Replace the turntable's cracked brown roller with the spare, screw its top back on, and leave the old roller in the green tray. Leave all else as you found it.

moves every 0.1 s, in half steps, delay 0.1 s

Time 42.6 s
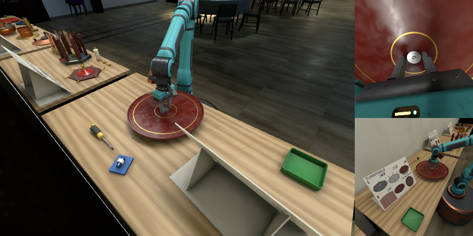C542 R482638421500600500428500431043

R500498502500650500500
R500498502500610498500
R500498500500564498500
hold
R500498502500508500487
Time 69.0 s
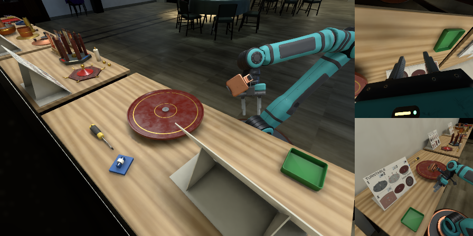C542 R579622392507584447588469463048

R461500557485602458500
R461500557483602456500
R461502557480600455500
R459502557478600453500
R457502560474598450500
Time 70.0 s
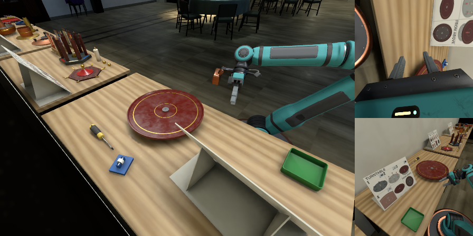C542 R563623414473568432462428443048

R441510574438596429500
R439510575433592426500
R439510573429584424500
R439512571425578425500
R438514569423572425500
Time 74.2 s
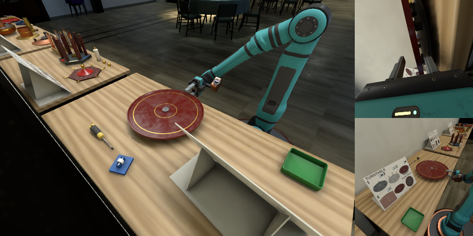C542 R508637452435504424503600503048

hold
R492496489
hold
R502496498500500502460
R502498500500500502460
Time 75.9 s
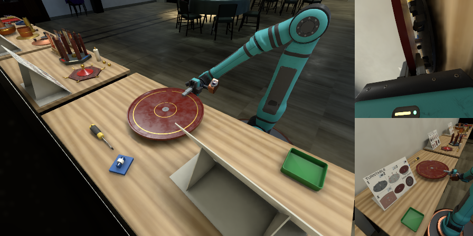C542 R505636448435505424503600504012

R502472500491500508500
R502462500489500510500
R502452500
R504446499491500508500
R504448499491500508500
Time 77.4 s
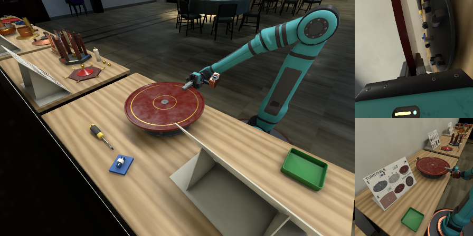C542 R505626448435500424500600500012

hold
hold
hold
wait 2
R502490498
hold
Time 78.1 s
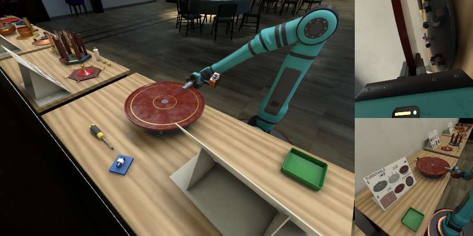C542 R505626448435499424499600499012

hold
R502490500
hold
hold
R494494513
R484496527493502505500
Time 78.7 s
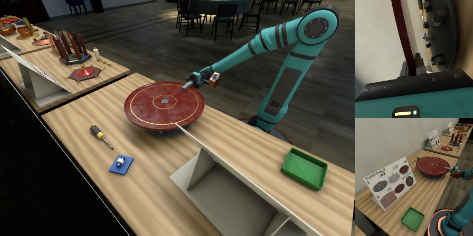C542 R505625448435499424499600499012

R463500559490502504500
R443502586490504502500
R427504611488504500500
R417506625
R414506631488504502500
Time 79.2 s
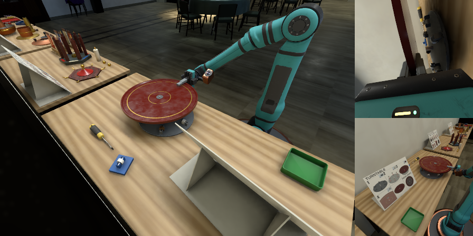C542 R496626461434499425502600497012

R412508634490504504500
R412508634
R412508634
R412506632493500507500
R412506634
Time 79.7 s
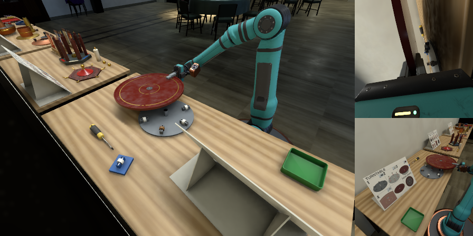C542 R479629487433499426503600496012

R410506634495500509500
R412508634496500511500
R414512631498498511500
R417520625498498511500
R432528604498498511500
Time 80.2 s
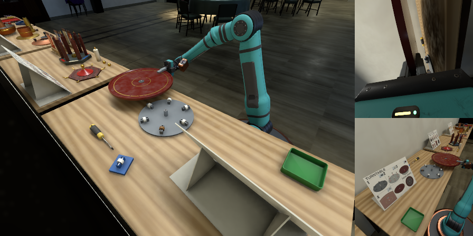C542 R462632513434499425501600497012

R448538581
R468546552495502509500
R484550527
R495550509
R500546502
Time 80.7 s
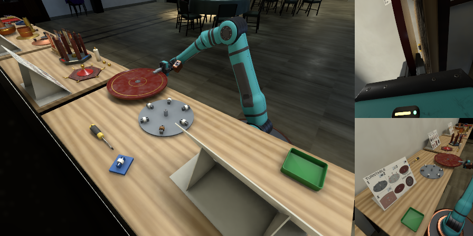C542 R453642526434499425499600499012

R502536500
R502524500
R502510500
hold
hold
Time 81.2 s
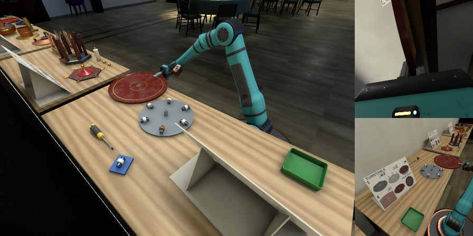C542 R453649526434499425499600499012

R502496500500498500519
hold
hold
hold
hold
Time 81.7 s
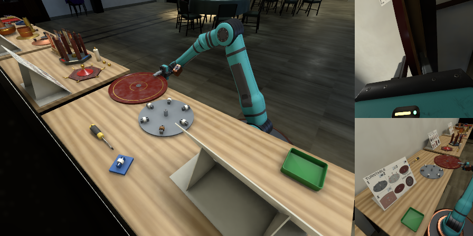C542 R453649526435500424500600500031

hold
hold
hold
R502500500
hold
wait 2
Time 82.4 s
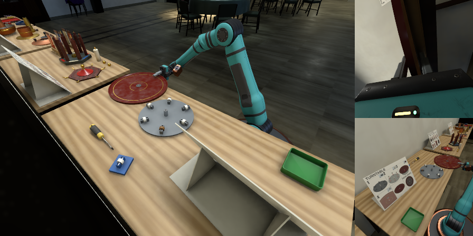C542 R453649526435499424500600499031

hold
R509498507
R517498516
R529496532
R542496546
R552496558
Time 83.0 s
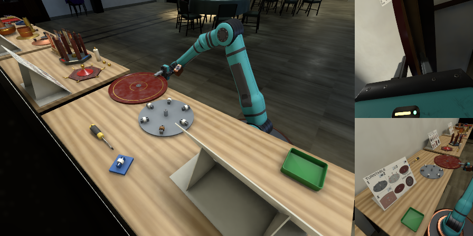C542 R456649529435499424500600499031

R555498562
R547498553
R535494539
R522482521
R511462508
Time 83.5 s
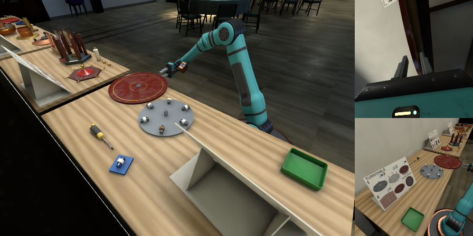C542 R464649539435499424500600499031

R506428497502500500500
R505396483506498499500
R508382452516492497500
R513384415526484496515
R515412380538476494500
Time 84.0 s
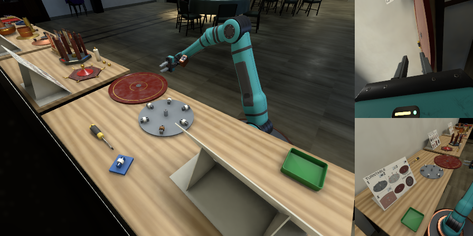C542 R465634536436503423501600503031

R517440353548470494500
R521466341554466495500
R522480336556462497500
R524490336557460499500
R524494336557456501500
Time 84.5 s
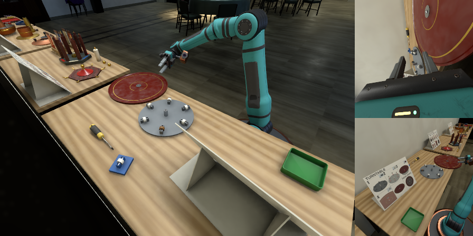C542 R468625508453531417500594534046

R524496338557454503500
R526498338557450503500
R525502340556448507500
R525504340556446507500
R523504342555444511500
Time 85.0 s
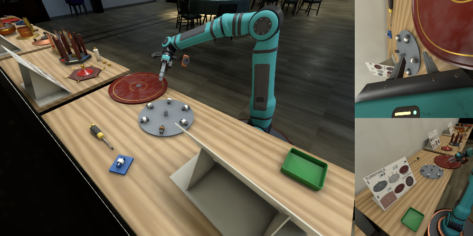C542 R471625477478561424483575564046

R523506344555440511500
R523508344553438514500
R521510345551436516500
R519514345549434516500
R520514347548430519500
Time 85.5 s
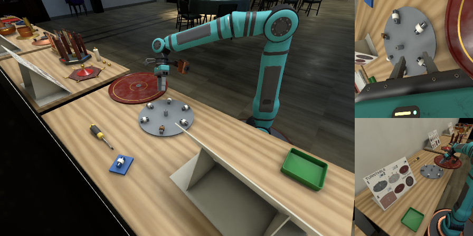C542 R475627446499584445449547573046

R518516347546428519500
R518518347544428519500
R516520346544426521500
R514522346542426522500
R512524350540426522500
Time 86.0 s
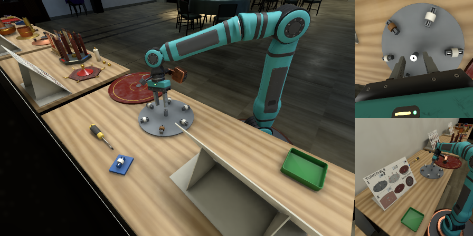C542 R477631417507597475415519550046

R512522358536430521500
R508518387529444516500
R507512418520460511500
R505506453511476506500
R504502475
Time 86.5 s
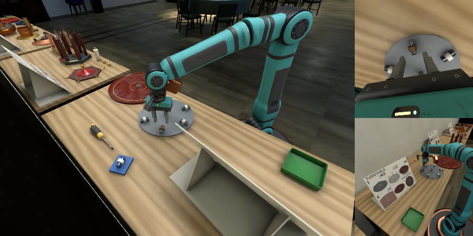C542 R478635394502600499401502515046

R502500489
R503500493500498502500
hold
hold
R502496500
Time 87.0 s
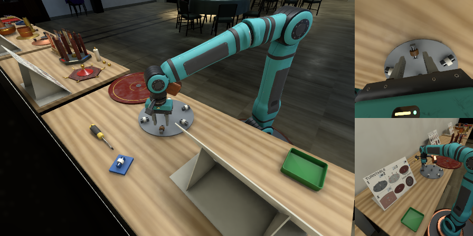C542 R479636392500600500401500511046

hold
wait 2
R502506500
R502516500
R502536500
R500548500
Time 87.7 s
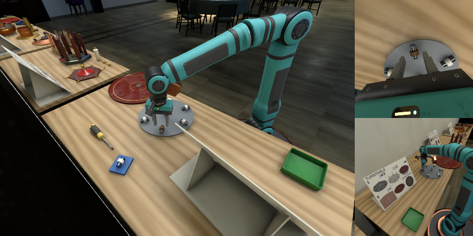C542 R478637392500600500401500511046

R500550502
R500542502
hold
R502510500
hold
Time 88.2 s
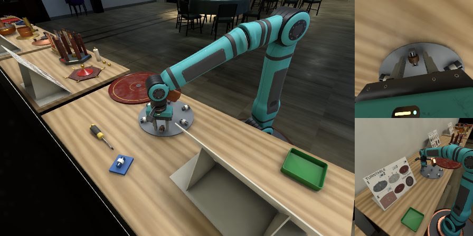C542 R478645392500600500401500511046

R504500499500502500474
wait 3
R502496500
R502496500500500500494
hold
hold
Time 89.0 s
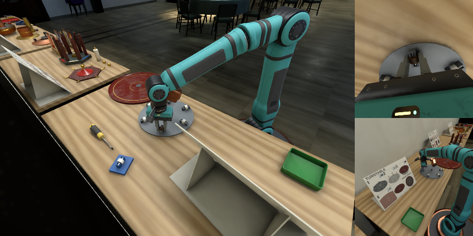C542 R478646392500600500401500512025

R502490500
R502480500
R502460500
R502442500
R506426499
R514420496500498500500
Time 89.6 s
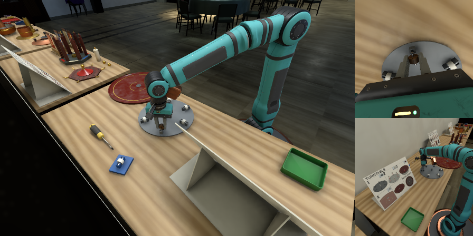C542 R478640392500600500401500512025

R539424488500496500500
R567432477500492500500
R604454465500490498500
R631474457500486498500
R648492450500482498500
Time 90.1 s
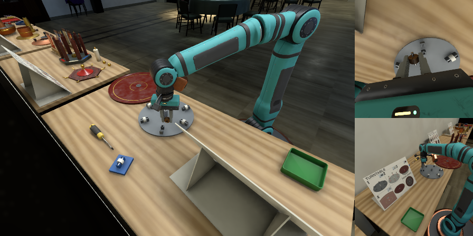C542 R488628388501600500400501508025

R655502446500480498500
R657508446500478500500
R659510446500476500500
R659510446498474500500
R659510446498472500500
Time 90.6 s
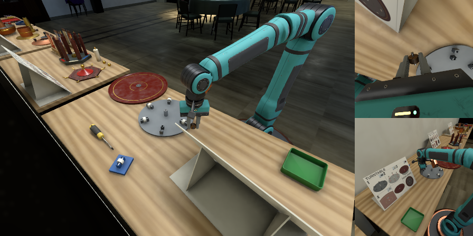C542 R517629377500600501400500494025

R657510446498470500500
R657510446498468500500
R657510446496466501500
R657510446496462499500
R659510446496460499500
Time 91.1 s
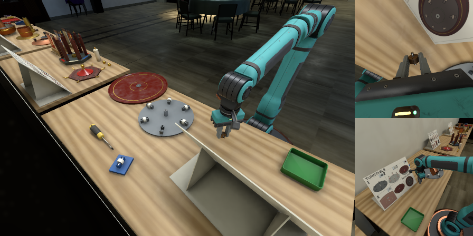C542 R547631366499600500403499474025

R659512446496458499500
R659512446498456498500
R659510446498454498500
R659510446498454498500
R659510446498452498500
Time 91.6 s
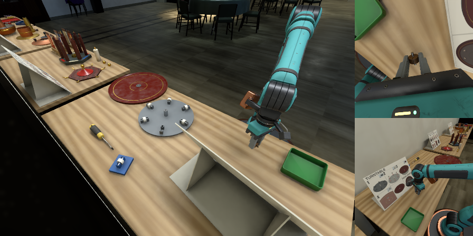C542 R577633355498600499414498448025

R660510448500452498500
R660510448501452496500
R654510449501454496500
R644510452501458496500
R618508463502466498500
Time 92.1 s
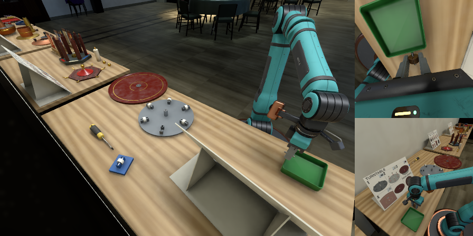C542 R606635345499600499434499425025

R587506472502476498500
R552502483502486498500
R529500491500492498500
hold
R506498499
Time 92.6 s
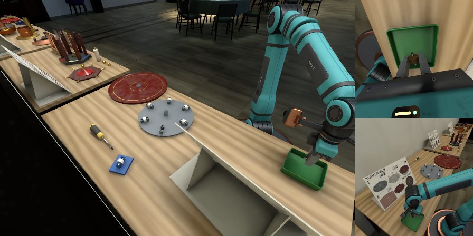C542 R620637340500600500445500417025

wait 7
R500498502
hold
hold
R500504502
R500512502
R500528502
R500540502
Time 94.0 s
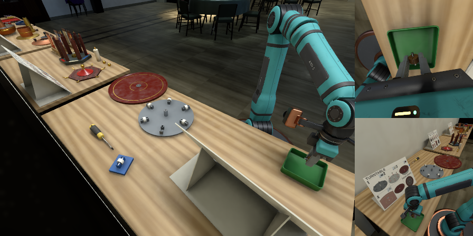C542 R620637340500600500445500416025

R500550502
R502552502
R502544502
R502532502
R500518502
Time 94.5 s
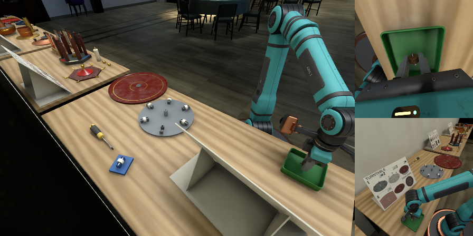C542 R620646340500600500445500416025

hold
R500502502
R500500502500500500515
hold
hold
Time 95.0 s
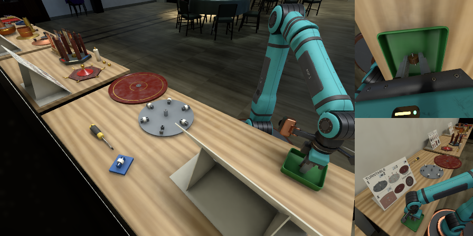C542 R620648340500600500445500416031

hold
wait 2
R500482502496500501500
R498464502492502501500
R482432513484508501500
R462412526478514502500
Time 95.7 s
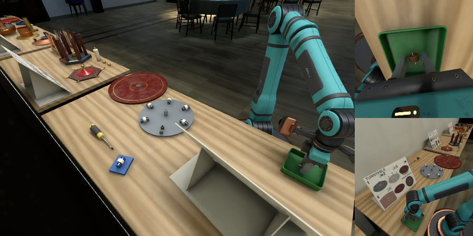C542 R620646340500600498445498416040

R431408548476526502500
R407418564478534502506
R387436575484544503500
R375452581488550502500
R369466582492554503500
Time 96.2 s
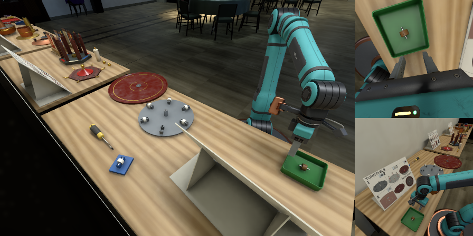C542 R605631350498599484430487430046

R367474580494556503500
R366480576498556502500
R364484573500556502500
R360488571504558501500
R357490570506558499500
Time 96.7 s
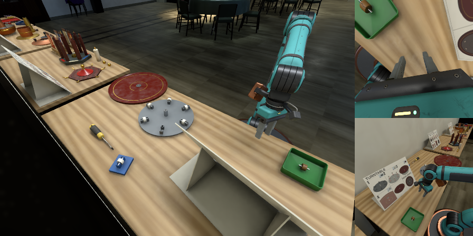C542 R580626365492598483410485459046

R353494566508556497500
R350496561509554494500
R347498555509550494500
R346500549511546492500
R345500543509542492500
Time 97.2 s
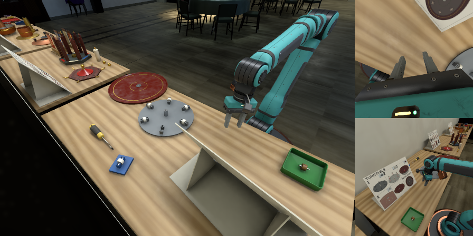C542 R552625377491599490401490493046

R344502535509538492500
R342502528509534492500
R341504518509528492500
R341504507507524493500
R342506497505520493500
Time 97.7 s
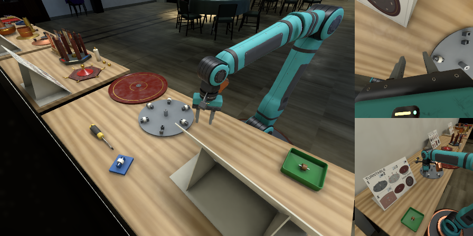C542 R523625383495600497401496515046

R342506487503518493500
R344508477503514495500
R347508466503512495500
R349510456
R353510445502506498500
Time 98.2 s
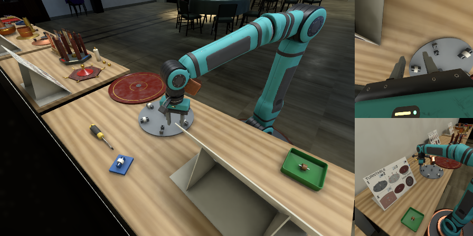C542 R493626379500600500403500526046

R356512438
R361512429
R366514422
R371518414
R374520409
